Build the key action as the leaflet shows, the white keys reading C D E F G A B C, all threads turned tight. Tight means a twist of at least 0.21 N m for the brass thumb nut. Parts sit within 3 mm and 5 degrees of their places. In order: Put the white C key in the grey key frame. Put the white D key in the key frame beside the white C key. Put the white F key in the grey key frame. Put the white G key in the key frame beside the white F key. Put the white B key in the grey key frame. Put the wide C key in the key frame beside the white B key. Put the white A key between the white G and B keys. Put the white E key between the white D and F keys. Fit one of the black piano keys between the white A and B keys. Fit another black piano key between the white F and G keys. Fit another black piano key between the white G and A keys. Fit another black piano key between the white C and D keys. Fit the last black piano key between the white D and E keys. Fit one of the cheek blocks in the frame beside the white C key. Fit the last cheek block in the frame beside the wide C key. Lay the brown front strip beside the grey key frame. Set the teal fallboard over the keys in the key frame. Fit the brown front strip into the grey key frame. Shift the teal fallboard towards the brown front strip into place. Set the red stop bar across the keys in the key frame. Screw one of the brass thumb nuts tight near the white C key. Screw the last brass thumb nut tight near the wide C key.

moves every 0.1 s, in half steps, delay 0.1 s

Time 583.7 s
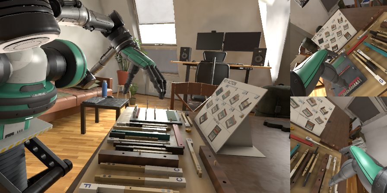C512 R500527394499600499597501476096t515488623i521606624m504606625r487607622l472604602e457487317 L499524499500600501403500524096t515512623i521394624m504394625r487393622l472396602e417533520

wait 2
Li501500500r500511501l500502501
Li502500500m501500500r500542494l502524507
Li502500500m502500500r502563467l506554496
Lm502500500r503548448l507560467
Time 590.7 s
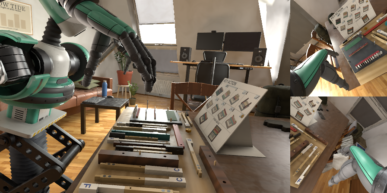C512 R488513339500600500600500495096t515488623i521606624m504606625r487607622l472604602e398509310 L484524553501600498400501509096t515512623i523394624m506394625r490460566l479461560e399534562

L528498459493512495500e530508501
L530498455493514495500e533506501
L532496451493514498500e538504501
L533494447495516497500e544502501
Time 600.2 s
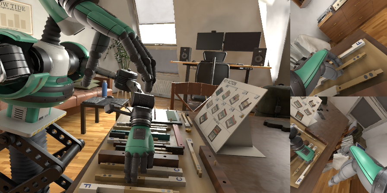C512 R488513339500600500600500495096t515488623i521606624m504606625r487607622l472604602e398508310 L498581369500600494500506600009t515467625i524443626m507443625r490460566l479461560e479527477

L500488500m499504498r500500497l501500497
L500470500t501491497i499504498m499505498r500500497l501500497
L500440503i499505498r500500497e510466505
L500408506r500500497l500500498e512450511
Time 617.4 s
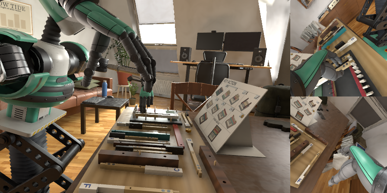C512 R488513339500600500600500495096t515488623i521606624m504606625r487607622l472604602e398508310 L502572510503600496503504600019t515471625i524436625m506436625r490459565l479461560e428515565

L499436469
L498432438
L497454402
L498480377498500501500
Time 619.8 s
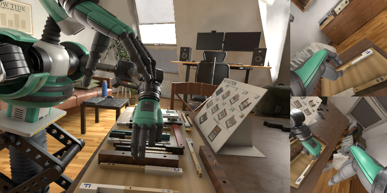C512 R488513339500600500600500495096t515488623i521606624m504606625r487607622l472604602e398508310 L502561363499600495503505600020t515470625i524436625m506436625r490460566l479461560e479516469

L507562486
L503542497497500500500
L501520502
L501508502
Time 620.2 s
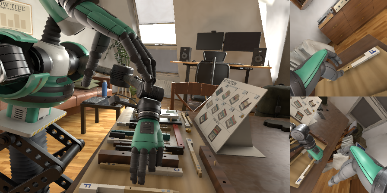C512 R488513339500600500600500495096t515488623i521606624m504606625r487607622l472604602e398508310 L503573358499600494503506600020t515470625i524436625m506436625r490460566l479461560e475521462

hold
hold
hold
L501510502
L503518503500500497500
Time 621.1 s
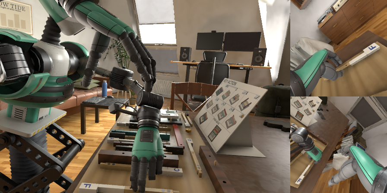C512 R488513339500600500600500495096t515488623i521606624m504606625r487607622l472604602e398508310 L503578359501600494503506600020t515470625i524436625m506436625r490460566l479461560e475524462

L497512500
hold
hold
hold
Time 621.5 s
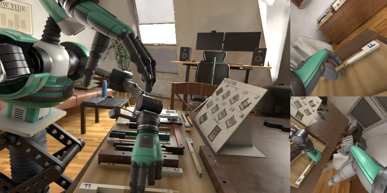C512 R488513339500600500600500495096t515488623i521606624m504606625r487607622l472604602e398508310 L503581359501600494503506600020t515470625i524436625m506436625r490460566l479461560e474526462

Lt500493500i500505500m500505500
hold
Lt500493500i500505500m500506500
Lt500498500i500506500m500506500
Lt501495498i499502499m500502499
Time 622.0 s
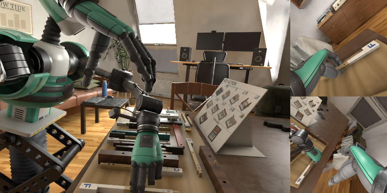C512 R488513339500600500600500495096t515488623i521606624m504606625r487607622l472604602e398508310 L503581359501600494503506600010t515465625i524440626m506441626r490460566l479461560e474526462

Lt501490496i499503498m500503497r500500498l500500498
L501490502t501488496r500500497
L501470502i499504499m500504498l501500497
L500438503500498500500r500500497
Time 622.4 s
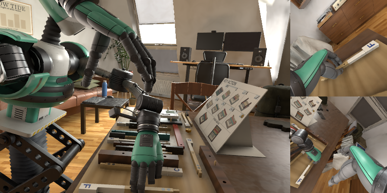C512 R488513339500600500600500495096t515488623i521606624m504606625r487607622l472604602e398508310 L503580359501600494503506600009t515464624i524440625m507440625r490460563l479461558e475526462

L500404506500496500500i499505498r500500497l501500497e516448515
L504396531500482500500e529434549
L505414570501462502500m499505498r500500497l500500498e538430592
L507450608501442502500l500500498
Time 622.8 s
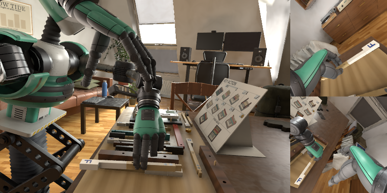C512 R488513339500600500600500495096t515488623i521606624m504606625r487607622l472604602e398508310 L504562362502600494495506600008t515464624i524441625m507440625r491460560l480461555e478517467

L508478631501430502500r499499497l500500498
L508496642500422503500
L508502642500420503500l500499499
L508502642501418502500e492474603
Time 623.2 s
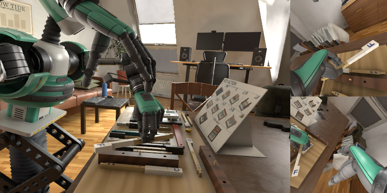C512 R488513339500600500600500495096t515488623i521606624m504606625r487607622l472604602e397508311 L505557388504600494449507585008t515464624i524441625m506441625r490459557l479461553e483505493

L510502642501418502500r500499499l500499499e486476590
L512502644503418503500e482482582
L513502643503420503500e478486575
L512502644504420502500r500498499l500499499
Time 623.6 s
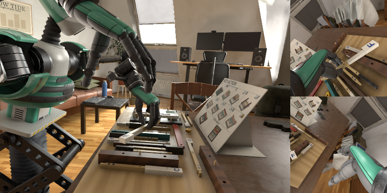C512 R488513339500600500600500495096t515488623i521606624m504606625r487607622l472604602e398508310 L507557416505600496411506545008t515464624i524441625m506441625r490458556l478460552e481501513

L512500644503420500500
L512502644504418502500e475500559
L513502643504418502500e474500555
L513502643504418502500e471498552
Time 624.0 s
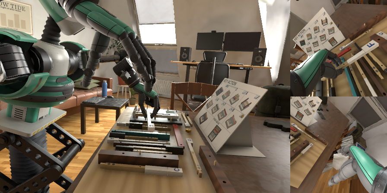C512 R488513339500600500600500495096t515488623i521606624m504606625r487607622l472604602e398508310 L509557445506600499401506492008t515464624i524441625m506441625r490457556l478459551e475500527

L510500642501418502500e467504553
L512500644501418502500e464506553
L512502644501418502500e463510551
L512502644503418503500e463512546
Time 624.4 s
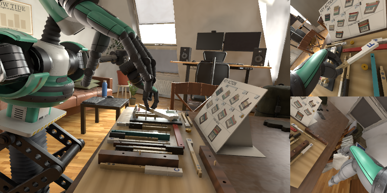C512 R488513339500600500600500495096t515488623i521606624m504606625r487607622l472604602e398508310 L511557473505600502420505440008t515464624i524441625m506441625r490457556l478459551e468501538

L512502644503418503500e460494543
L510502642504420502500e462474533
L511500637503424500500e464478529
L509508620501432502500e472486522
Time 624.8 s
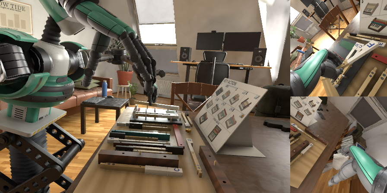C512 R488513339500600500600500495096t515488623i521606624m504606625r487607622l472604602e398508310 L513558501502600504463504407008t515464624i524441625m506441625r490457556l478459551e460500547

L509522598501444502500e480500517
L507534566501462502500e494504505
L502540533501482502500
L499530511t500491497i500505499
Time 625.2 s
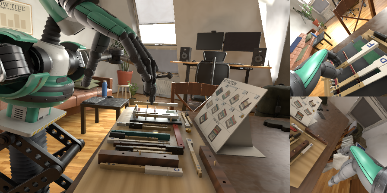C512 R488513339500600500600500495096t515488623i521606624m504606625r487607622l472604602e398508310 L514562519500600504496504400008t515464624i524441625m506441625r490457556l478459551e455499551

hold
L500502500
hold
hold
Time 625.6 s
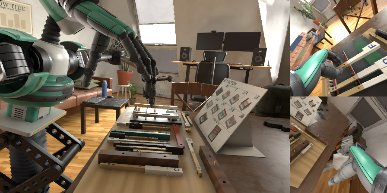C512 R488513339500600500600500495096t515488623i521606624m504606625r487607622l472604602e397508311 L514565519500600505497505400008t514464624i524441625m506441625r490457556l478459551e456500551

hold
hold
L499500498
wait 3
L499500498500498500500
L500506497
L502510499500496497500
L502512499
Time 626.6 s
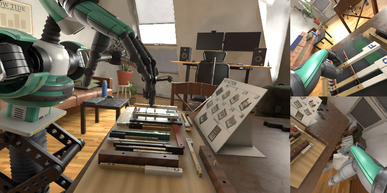C512 R488513339500600500600500495096t515488623i521606624m504606625r487607622l472604602e397508311 L514566519500600505498505400008t514464624i524441625m506441625r490457556l478459551e456500550

L502510499500496497500
L502510499
L502512499
L499512498
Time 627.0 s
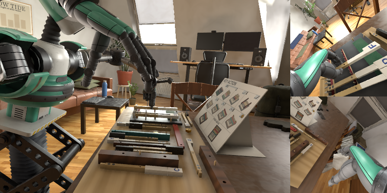C512 R488513339500600500600500495096t515488623i521606624m504606625r487607622l472604602e397508311 L514568519502600505500505400008t514464624i524441625m506441625r490457556l478459551e457501550

L499512498
L499512498
L500512500
L500512500t502491498i498505498
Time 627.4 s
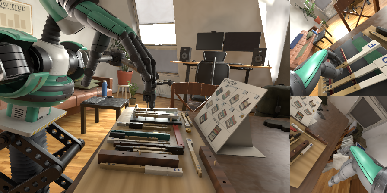C512 R488513339500600500600500495096t515488623i521606624m504606625r487607622l472604602e397508311 L514571519502600505500505400008t514464624i524441625m506440625r490457556l478459551e457502550

L500512500
L499512498
L499510498
hold
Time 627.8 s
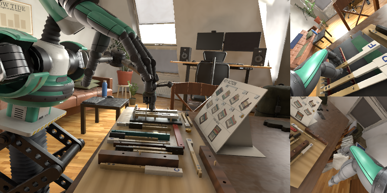C512 R488513339500600500600500495096t515488623i521606624m504606625r487607622l472604602e397508311 L514573519502600505500505400008t514464625i523441625m506440625r490457556l478459551e458503549

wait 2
Lt501496499i500503499m500503499
Lt500501500i500501500m500501500
Li500499500m500499500
L500500500t500501500i500498500m500498500
Lt500502500i500498500m500498500
Lt500503500i500497500m500497500
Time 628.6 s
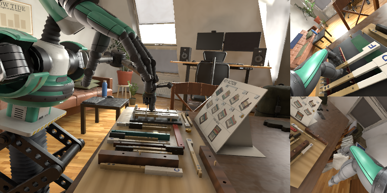C512 R488513339500600500600500495096t515488623i521606624m504606625r487607622l472604602e397508311 L514574519501600505500505400012t514466625i524439625m506438626r490457556l478459551e458503549

Lt500504500i500499500m500499500r500501501l500501501
Lr500501502l501502503
Lt501501500m500501500r500502506l501501505
Lr500501504l501501503
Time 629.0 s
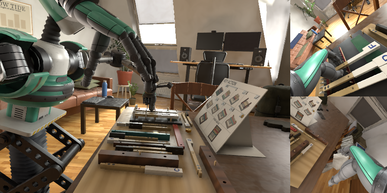C512 R488513339500600500600500495096t515488623i521606624m504606625r487607622l472604602e397508311 L514574519502600505500505400017t514469625i524437625m506437626r490458557l478460553e458503549

L500498500r500501507l500500502
Lr500501505l500500502
L500490500r500501503
L500476500r500500501l500500502
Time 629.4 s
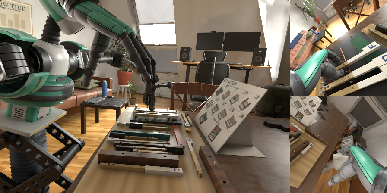C512 R488513339500600500600500495096t515488623i521606624m504606625r487607622l472604602e397508311 L514574519501600505500505400017t515469625i524437625m506437626r490460565l478461556e458503549

L498452491r500500501l500500502
L495428476e503470492
L489426445500502500500l501500501e517458477
L483448414l501500501e537444451
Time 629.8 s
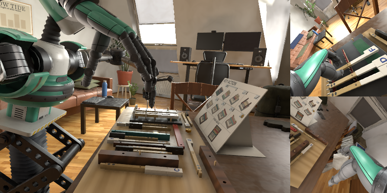C512 R488512339500600500600500495096t515488623i521606624m504606625r487607622l472604602e397508311 L514563515502600505500505400017t515469625i524437625m506437626r490460566l478461559e457500549

L479478388500502503500e553442427
Re498496501 L478492378501502504500e556442409
L478508384e552448401
L478530399500502503500e546476412
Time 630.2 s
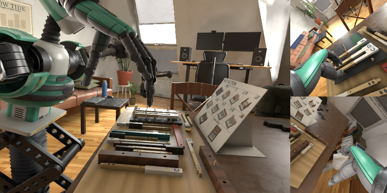C512 R488513339500600500600500495096t515488623i521606624m504606625r487607622l472604602e397508311 L510559493501600505498505400017t515469625i524437625m506437626r490460566l479461559e466489536

L485548425e537502433
L493566456498502501500
L497564481
L498550494
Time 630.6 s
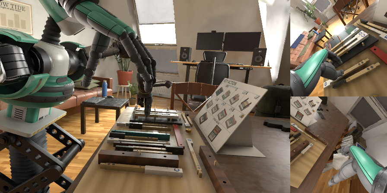C512 R488513339500600500600500495096t515488623i521606624m504606625r487607622l472604602e398508310 L507569480500600505497505400017t515469625i524437625m506437626r490460566l479461559e475488522

L499530498
hold
hold
hold
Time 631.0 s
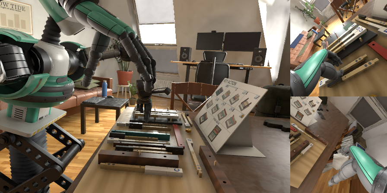C512 R488513339500600500600500495096t515488623i521606624m504606625r487607622l472604602e397508311 L507574479500600505497505400017t515469625i524437625m506437626r490460566l479461559e476492520

L500512500
L500524497
L500532497
L502530499
L500520500499500498500
